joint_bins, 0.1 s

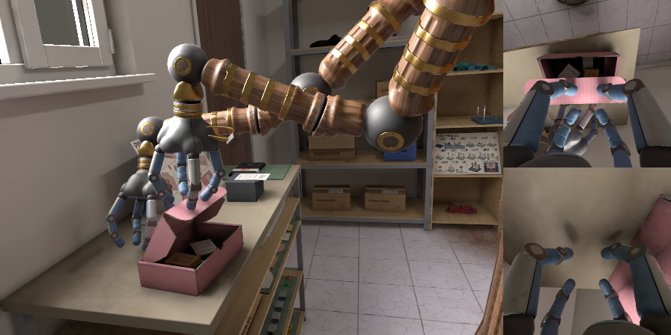R joints -12 41 1 46 22 -80 -127, 816 10 50, 4 39 -92, -71 66 24, 78, tips 0 -49 179, 49 0 178, 0 49 179, -49 0 179. L joints -68 34 66 104 -31 -106 -62, 651 46 189, 15 -2 -99, -59 80 -11, 57, tips 0 38 179, 38 0 179, 0 -38 179, -38 0 179. Torso joints 533. Base. Camera 266 786 454, 29 -92 -25, -96 -28 -8

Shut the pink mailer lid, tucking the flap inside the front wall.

128 128 128 127 128 129 128 102 128 128 128 128 128 128 128 128 128 128 128 128 128 128 128 128 128 128 128 74 128 128 128 129 128 128 128 128 128 128 128 128 128 128 128 128
